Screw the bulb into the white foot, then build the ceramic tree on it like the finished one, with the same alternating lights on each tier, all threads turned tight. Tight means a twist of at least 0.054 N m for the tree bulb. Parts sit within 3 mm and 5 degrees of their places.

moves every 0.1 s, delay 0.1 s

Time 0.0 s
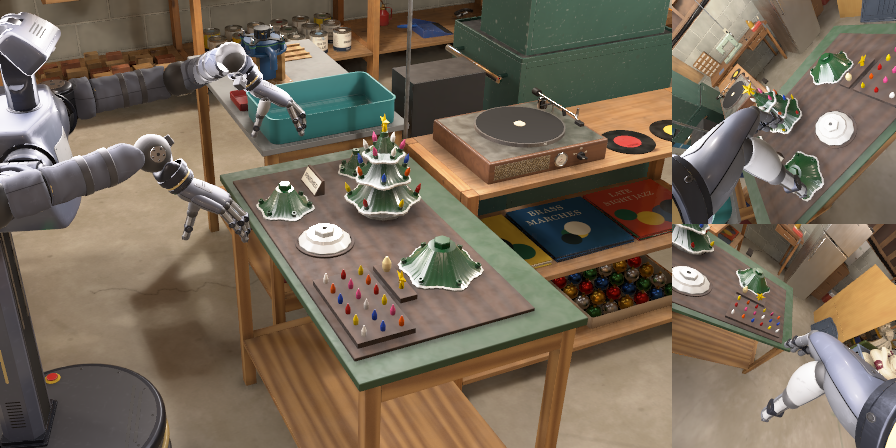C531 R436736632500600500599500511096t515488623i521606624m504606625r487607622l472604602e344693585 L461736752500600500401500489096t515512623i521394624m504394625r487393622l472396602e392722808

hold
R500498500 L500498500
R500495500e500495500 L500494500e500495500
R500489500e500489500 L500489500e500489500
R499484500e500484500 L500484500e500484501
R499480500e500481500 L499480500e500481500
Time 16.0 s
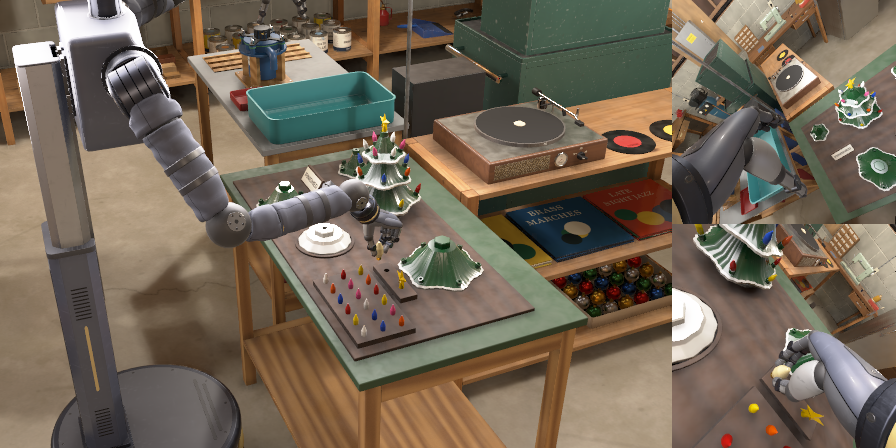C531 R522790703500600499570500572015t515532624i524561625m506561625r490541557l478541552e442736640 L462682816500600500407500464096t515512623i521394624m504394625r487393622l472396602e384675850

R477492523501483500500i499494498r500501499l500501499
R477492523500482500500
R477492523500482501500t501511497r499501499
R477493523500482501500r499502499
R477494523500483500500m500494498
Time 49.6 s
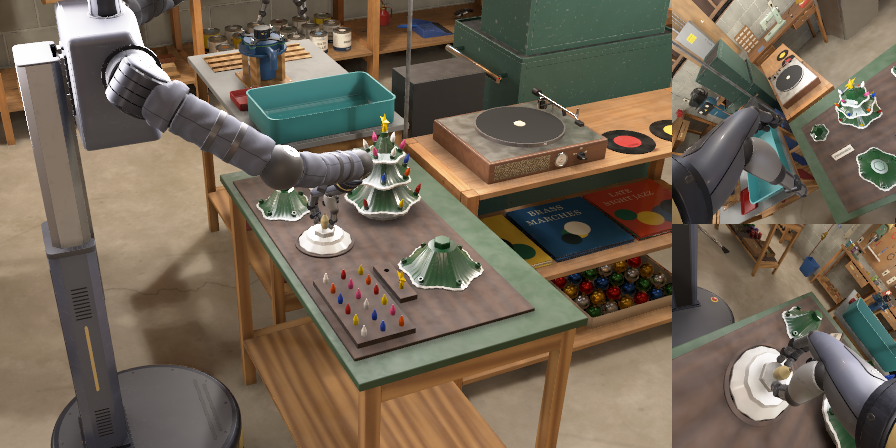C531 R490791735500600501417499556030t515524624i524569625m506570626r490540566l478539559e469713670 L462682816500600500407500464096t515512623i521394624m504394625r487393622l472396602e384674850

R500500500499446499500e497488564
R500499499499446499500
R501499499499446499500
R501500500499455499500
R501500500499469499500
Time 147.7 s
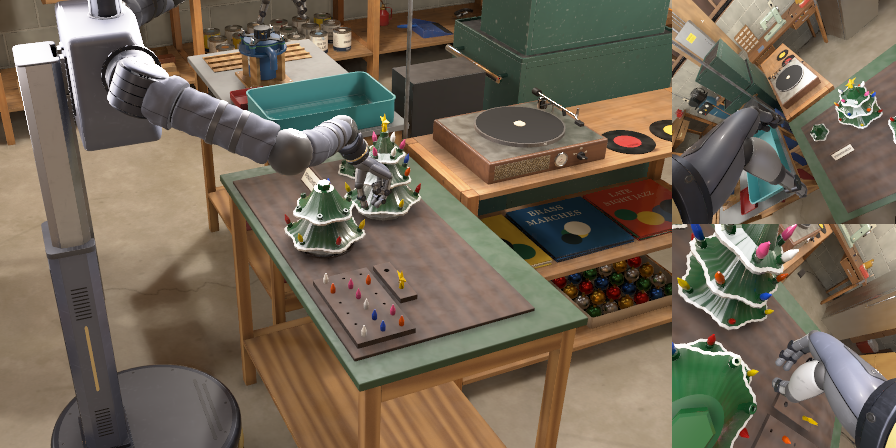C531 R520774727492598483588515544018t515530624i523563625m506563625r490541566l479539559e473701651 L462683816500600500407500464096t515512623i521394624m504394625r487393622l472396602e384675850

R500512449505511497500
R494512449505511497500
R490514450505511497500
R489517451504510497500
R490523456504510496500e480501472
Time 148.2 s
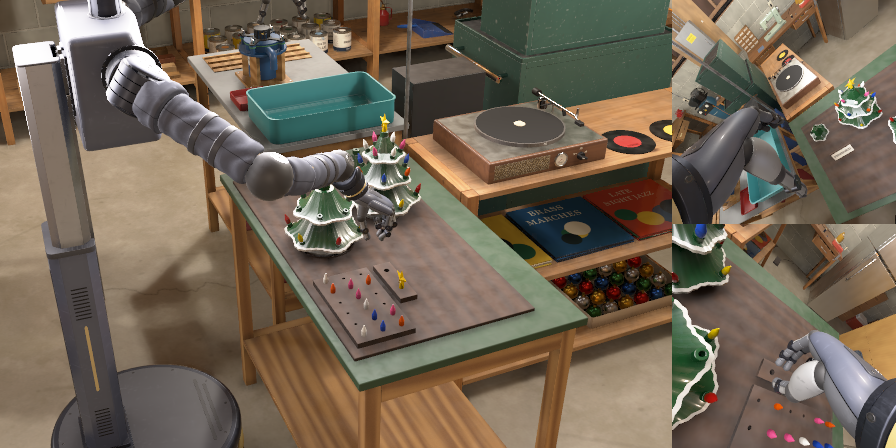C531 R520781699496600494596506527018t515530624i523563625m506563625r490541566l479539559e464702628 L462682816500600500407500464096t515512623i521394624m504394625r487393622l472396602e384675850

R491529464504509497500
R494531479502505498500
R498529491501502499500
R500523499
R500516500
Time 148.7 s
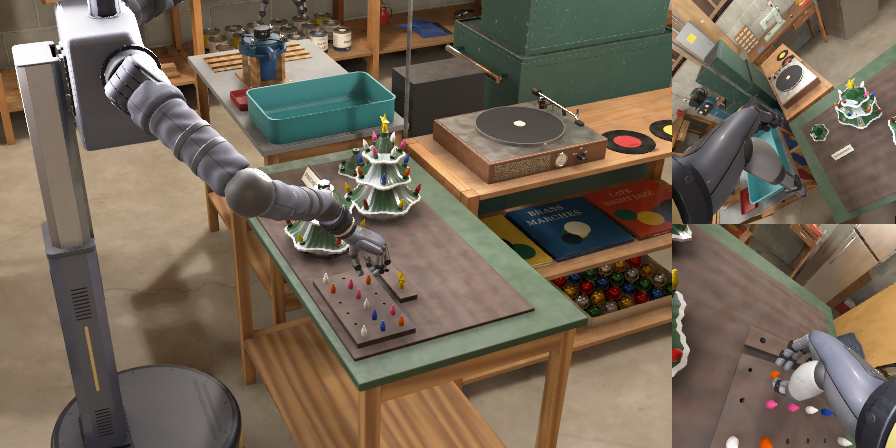C531 R516796684500600500599500515018t515530624i523563625m506563625r490541566l479539559e456706620 L462682815500600500407500464096t515512623i521394624m504394625r487393622l472396602e384674850

R500508500
hold
hold
hold
Rt500504500i500496500m500496500
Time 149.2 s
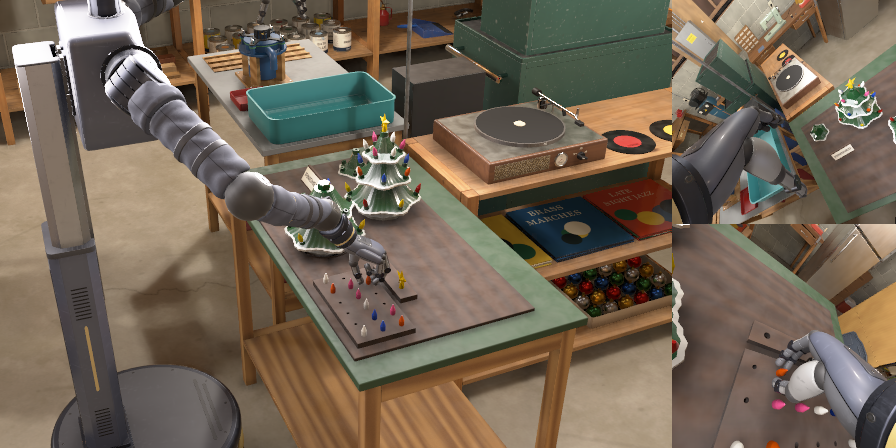C531 R516800684500600500599500515018t515530624i523563625m506563625r490541566l479539559e456709621 L462682816500600500407500464096t515512623i521394624m504394625r487393622l472396602e384674850

Rt500505500i500495500m500495500
Ri500495500m500495500
Rt500505500i500495500m500495500
Rt500505500i500495500m500495500
Ri500495500m500494500
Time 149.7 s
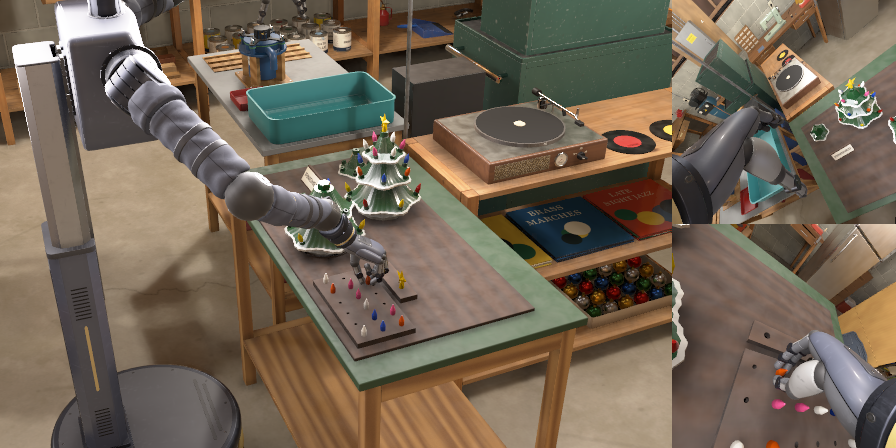C531 R516800684500600500599500515007t515535625i524557626m506557626r490541566l479539559e456709621 L462682816500600500407500464096t515512623i521394624m504394625r487393622l472396602e384674850

Rt500502499m500499499
Rt500506498i499498499m500497498
Rt500511496i499497498m499496497r500500497l500500497
Rl501500497
Ri499496498r500500497
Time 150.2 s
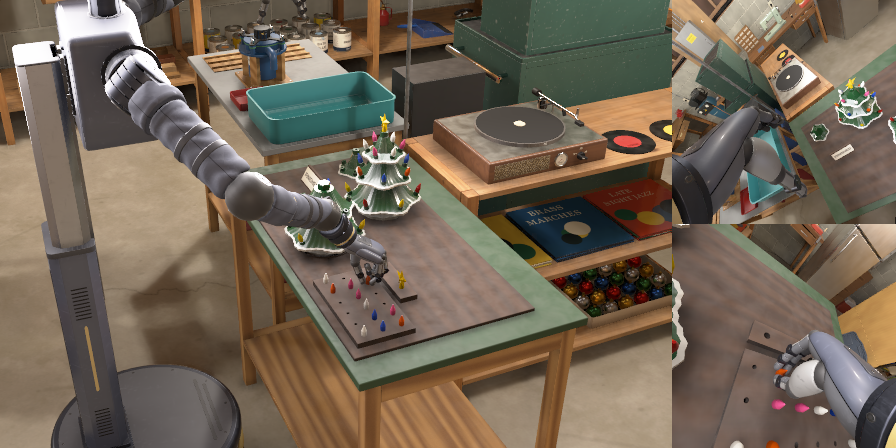C531 R516800684500600500599500515004t515536624i524555625m506556625r490541564l479539558e456709621 L462682816500600500407500464096t515512623i521394624m504394625r487393622l472396602e384674850

Rt501508498r500500497l501501498
R500499500
R500493500r500500497l500500498
R500485501t500508498r500500497l500500498
R500477506500499501500
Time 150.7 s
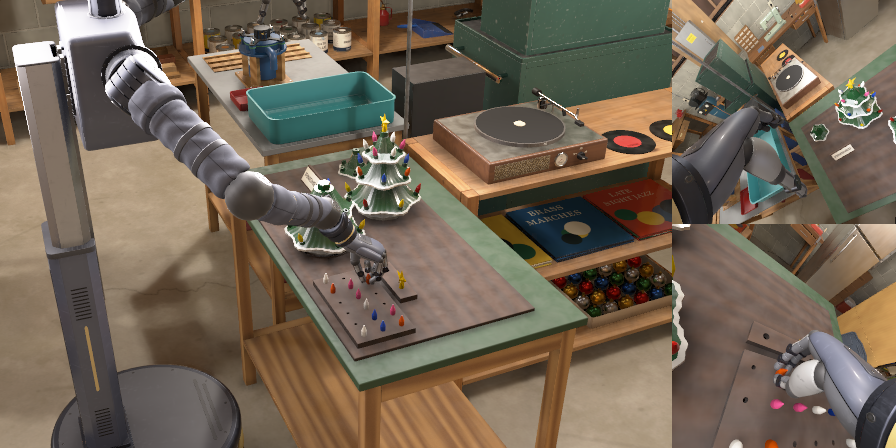C531 R516798684500600500599500515004t516537624i524555625m506556625r490541560l479540555e456708621 L462682816500600500407500464096t515512623i521394624m504394625r487393622l472396602e384674850

R499472514500496503500r500501498l500501498
R498469527500493506500e513484505
R497470538500490508500e518486514
R497472545500489508500r499501499l500501499e519491521
R496475548500489508500e519494526
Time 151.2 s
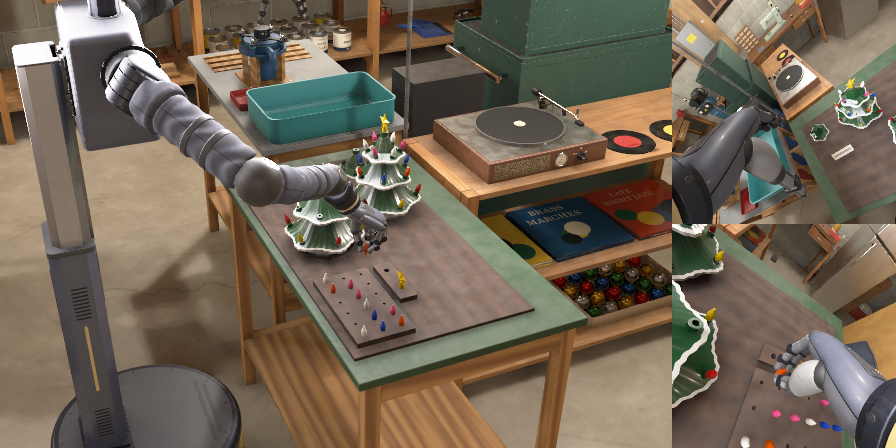C531 R515783697491600500596509526004t515537625i524555625m506556625r490541558l479541552e461701622 L462682816500600500407500464096t515512623i521394624m504394625r487393622l472396602e384674850

R495478549499489508500e520495531
R495480549499488508500e520495535
R496482550499489508500
R496484550498489508500
R495486549498490507500
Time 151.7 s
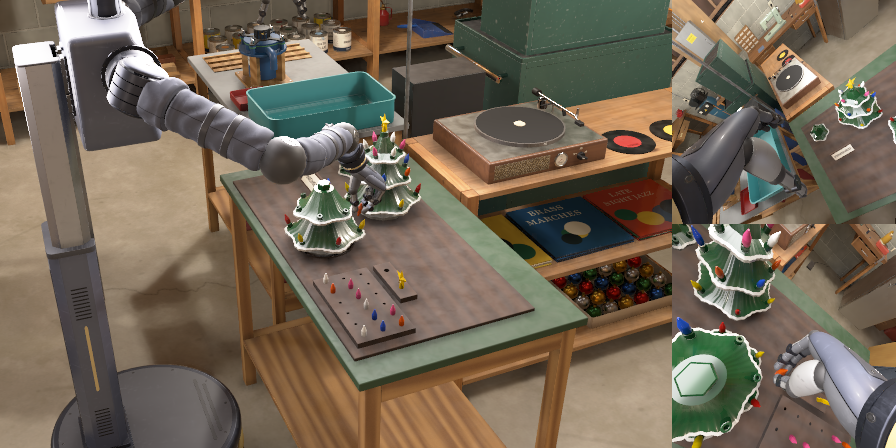C531 R512771724476597494586523545004t515537625i524555625m506556625r490542557l478542552e471699640 L462682816500600500407500464096t515512623i521394624m504394625r487393622l472396602e384675850

R495488545498491506500
R495493535499493505500
R496497525
R496504511500499501500
R496508502
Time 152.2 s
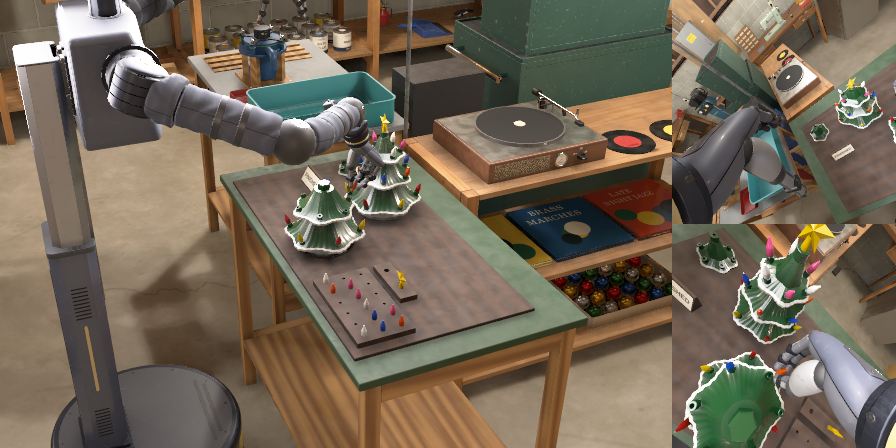C531 R509767743469594489577532555004t515537625i524555625m506556625r490542557l478542552e476699660 L462682816500600500407500464096t515512623i521394624m504394625r487393622l472396602e384675850

hold
R499502499
hold
R500500500
R500500500
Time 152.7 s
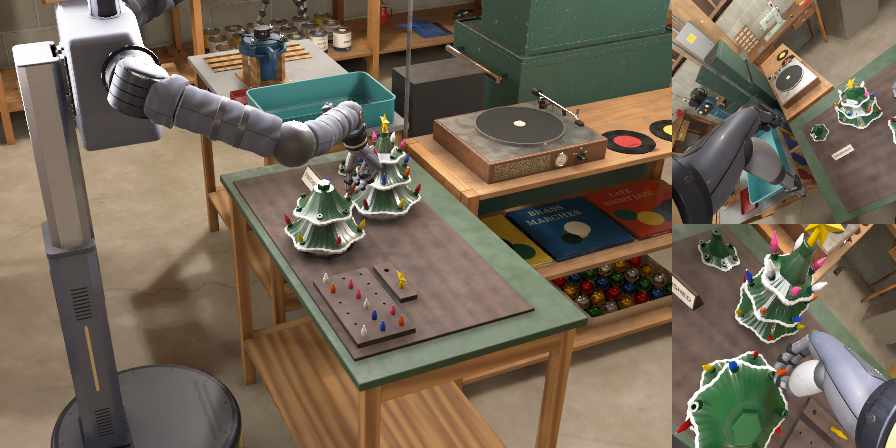C531 R508770743469594488577532555004t515537625i524555625m506556625r490542557l478542552e475700661 L462682816500600500407500464096t515512623i521394624m504394625r487393622l472396602e384675850

R500501500
R499503500499500499500e501497501
R498505500
R498505500
R498504499
hold
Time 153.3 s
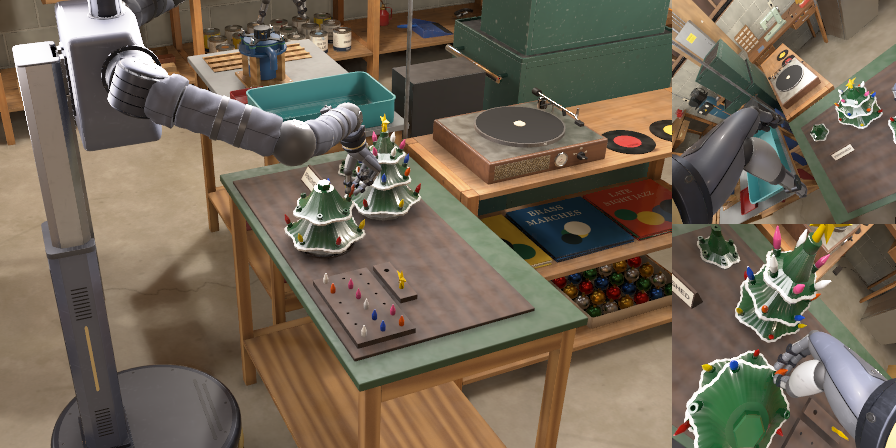C531 R507772743469594488577532555004t515537625i524555625m506556625r490542557l478542552e475700661 L462682816500600500407500464096t515512623i521394624m504394625r487393622l472396602e384675850

hold
hold
R500501500
R499503499
R498504499t499509497m501496499r500501499
